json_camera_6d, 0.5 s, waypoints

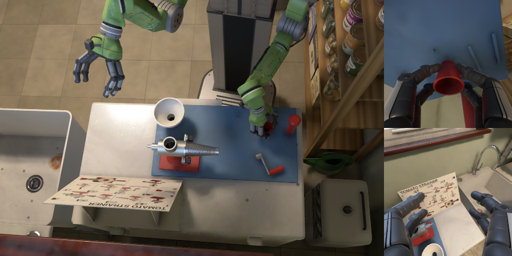R -279 -124 1065, -34 88 34, -87 -43 25, 84, tips 18 -50 147, 18 50 147, -18 50 147, -18 -50 146. L 293 5 1443, 36 51 78, 61 -76 21, 23, tips 19 20 146, 18 -19 145, -18 -18 145, -18 19 145. Base. Camera 1424, -10 -34 -94
{"right": {"position": [-0.279, -0.124, 1.065], "rotation": [-0.363, 0.207, -0.909, -0.867, -0.432, 0.248], "gripper": 0.084, "thumb": [0.018, -0.050, 0.147], "index": [0.018, 0.050, 0.147], "middle": [-0.018, 0.050, 0.147], "ring": [-0.018, -0.050, 0.146]}, "left": {"position": [0.293, 0.005, 1.443], "rotation": [-0.701, -0.400, 0.590, 0.614, -0.760, 0.213], "gripper": 0.023, "thumb": [0.019, 0.020, 0.146], "index": [0.018, -0.019, 0.145], "middle": [-0.018, -0.018, 0.145], "ring": [-0.018, 0.019, 0.145]}, "base": [0.000, 0.000, 0.000]}

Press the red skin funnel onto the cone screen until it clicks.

{"right": {"position": [-0.279, -0.124, 1.065], "rotation": [-0.363, 0.207, -0.909, -0.867, -0.432, 0.248], "gripper": 0.085, "thumb": [0.018, -0.051, 0.147], "index": [0.018, 0.050, 0.146], "middle": [-0.018, 0.050, 0.147], "ring": [-0.018, -0.050, 0.146]}, "left": {"position": [0.292, 0.004, 1.440], "rotation": [-0.701, -0.400, 0.590, 0.614, -0.760, 0.213], "gripper": 0.009, "thumb": [0.019, 0.000, 0.137], "index": [0.018, 0.009, 0.132], "middle": [-0.018, 0.008, 0.134], "ring": [-0.018, -0.006, 0.134]}, "base": [0.000, 0.000, 0.000]}
